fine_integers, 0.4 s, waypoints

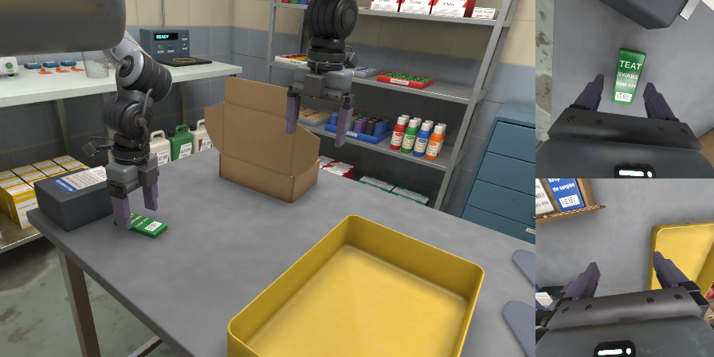R 445 -194 232, 0 0 -100, 0 -100 0, 94. L 240 92 39, 0 0 -100, 99 15 0, 71. Base. Camera -165 -445 451, 78 44 -45, 53 -85 7
44530,-19414,23244,-31375,-14,20,9369,24003,9155,3860,20427,23840,49,7051,0,0,0

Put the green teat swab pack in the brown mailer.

44538,-19416,23250,-31385,1,50,9400,24414,9008,3396,20324,23932,52,6251,15,2,0
